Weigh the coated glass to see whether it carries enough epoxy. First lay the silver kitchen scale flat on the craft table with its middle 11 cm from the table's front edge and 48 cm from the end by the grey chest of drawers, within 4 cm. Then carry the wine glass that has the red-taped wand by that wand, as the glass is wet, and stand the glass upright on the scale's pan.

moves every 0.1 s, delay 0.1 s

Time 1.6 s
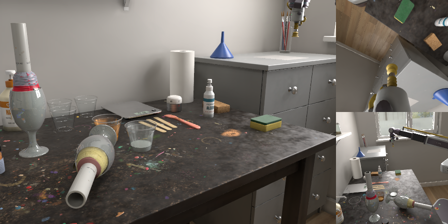C515 R613508527500600500401500515040e617466504

hold
R497501500
R492502501
R483504502500501500500
R472506503
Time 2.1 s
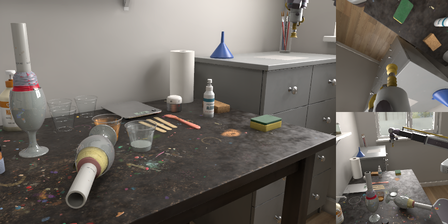C515 R610508528500600500401500515040e615466504

R461509505500502500500
R453512506500503500500
R448514506500503500500
R446513506500504500500
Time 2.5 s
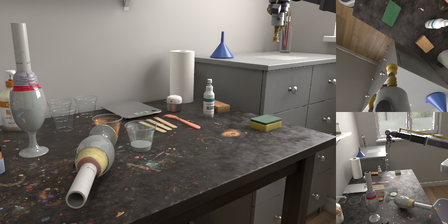C515 R593512530500600500402500519040e602469506

R446513506500504501500
R446513506500504501500
R446513506500504500500
R446513506500505500500
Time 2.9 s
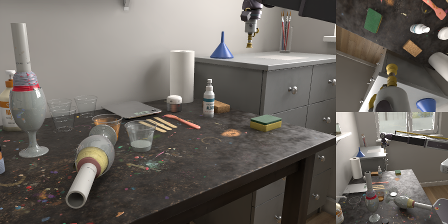C515 R571518532500600500403500524040e582474509

R447514507500505500500
R447513506500505501500
R446513506500505501500
R446513506500505500500
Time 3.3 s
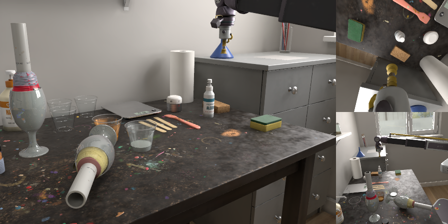C515 R548523535500600500405500531040e562478513

R447513507500505500500
R446513506500504500500
R447513506500504500500
R446513506500505501500
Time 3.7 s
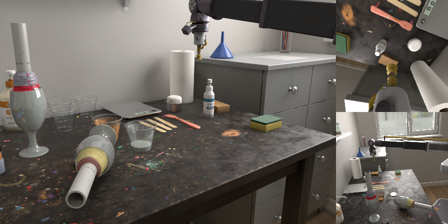C515 R526529537501600500407501537040e541483516

R446513506500505501500
R448513506500504500500
R447513506500504500500
R447514506500504500500
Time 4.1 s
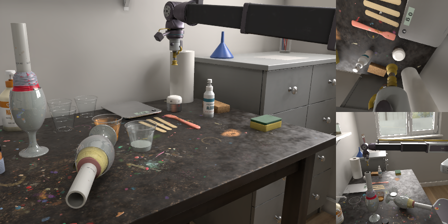C515 R503535540501600500410501543040e520488520

R447517506500504500500
R450520506500503500500
R453527506500502501500
R456533505501502501500
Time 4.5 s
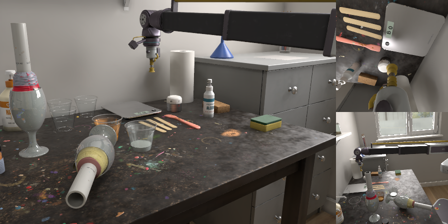C515 R481542543501600500412501548040e500494523

R463539505
R468543504
R475543503
R482538502
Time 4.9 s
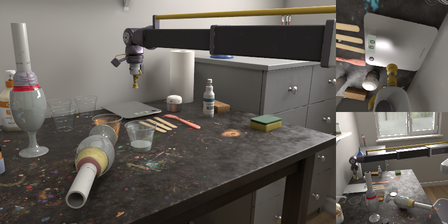C515 R466559544500600500413500549040e484509526

R488529501
R493520500
R496510500
hold
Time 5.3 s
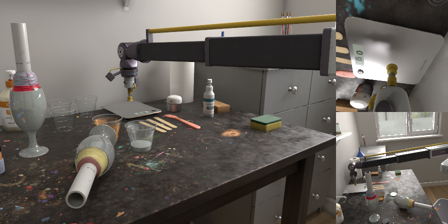C515 R462571545500600500413500549040e479520526

hold
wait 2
R501500500500500500460
R501503501
R502506501
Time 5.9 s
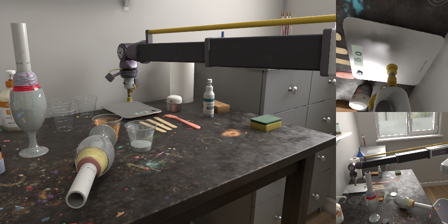C515 R461571545500600500413500549040e478521526

R503511502
R503514502
R502514501
R501510500
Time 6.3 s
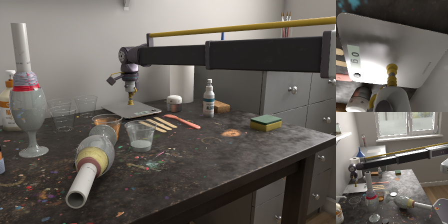C515 R462575546500600500413500549000e479525527

R501506500
R500504500
hold
R500503500
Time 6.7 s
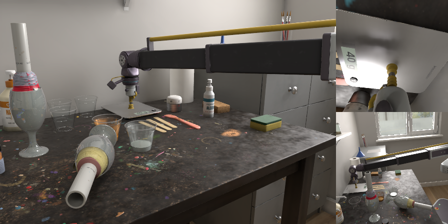C515 R463578546500600500413500549000e479528527

hold
hold
R500497500
R500490500
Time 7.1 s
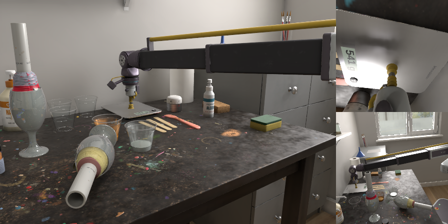C515 R463578546500600500413500549000e479528527

R500476500
R501462499
R502451497
R505447494
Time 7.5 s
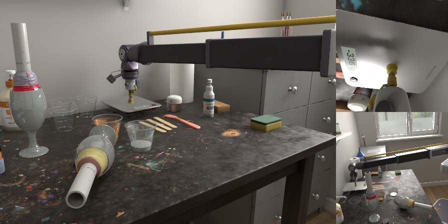C515 R463570546500600500413500549000e480520527

R512449484
R520459473
R527473462
R531485457
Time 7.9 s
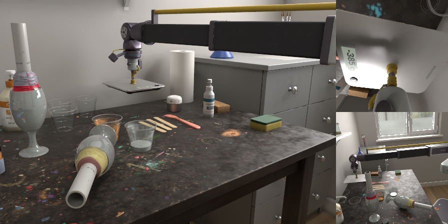C515 R467551539500600500413500549000e484503521

R533494454
R533498455
R533499455
R533498455
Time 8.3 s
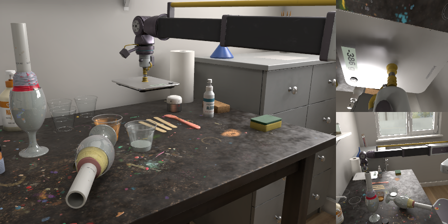C515 R481547521500600501413500549000e498500502

R533498454
R533498454
R533499454
R533498455
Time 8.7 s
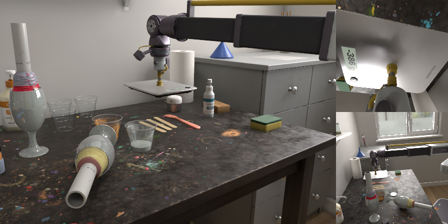C515 R494547502500600501413500549000e512500484

R533498455
R533498454
R533498454
R533498455
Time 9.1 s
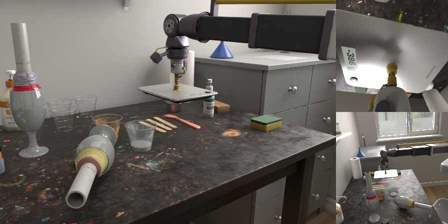C515 R508547483500600501413500549000e526500465

R533499455
R533499454
R533499454
R532500455
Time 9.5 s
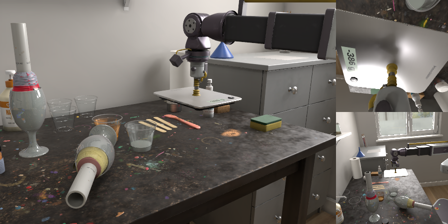C515 R522547463500600501413500549000e540500446

R527507454
R519515453
R503527459
R488536469
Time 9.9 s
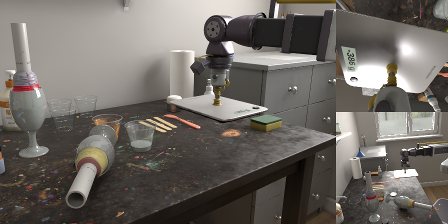C515 R533551444500600501413500549000e552503428

R479541477499500500500
R477540480
R480533484
R484525488
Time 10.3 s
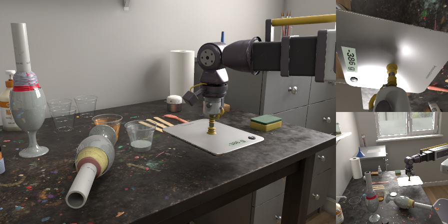C515 R526567433500600500413500549000e547517419

R490517493
R494512496
R497509497
R499506498
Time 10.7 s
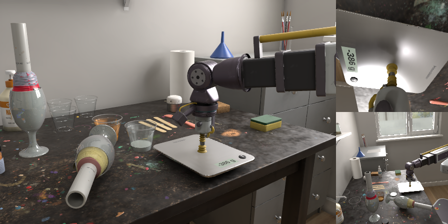C515 R521576429500600500413500549000e542525416

R500503500
hold
hold
R500502500500500500530
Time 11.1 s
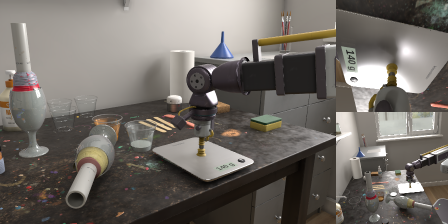C515 R521578429500600500413500549000e542526416

hold
hold
hold
hold
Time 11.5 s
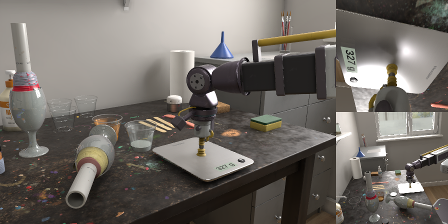C515 R521578429500600500413500549040e542526416

hold
hold
hold
R500497500
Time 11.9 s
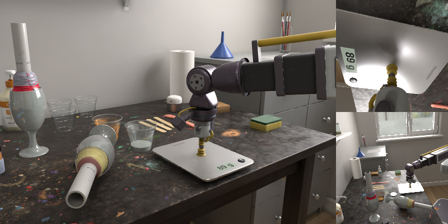C515 R521578429500600500413500549040e542526416

R500493500
R500484500
R500473500499500501500
R498462501498500504500
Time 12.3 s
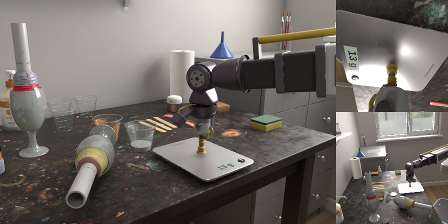C515 R521575429500600500413500549040e542524416

R495454502495501508500
R490451504493502512500
R485451507491502515500
R480456508490502516500
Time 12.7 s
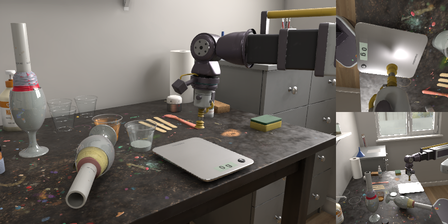C515 R518557430489599494414494551040e544509419

R476462510490502516500
R472469511491502516500
R470475512491503516500
R469479512490503516500
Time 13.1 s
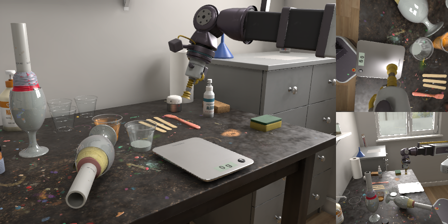C515 R509541434467592481418482555040e545498428

R468482512490502516500
R467486513490502517500
R466489513490503517500
R466491513490503516500
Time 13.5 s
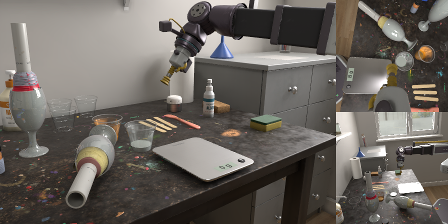C515 R495533439446578470426472561040e541497437

R466492514491502516500
R466493514491502516500
R465492514490503516500
R464492514490503516500
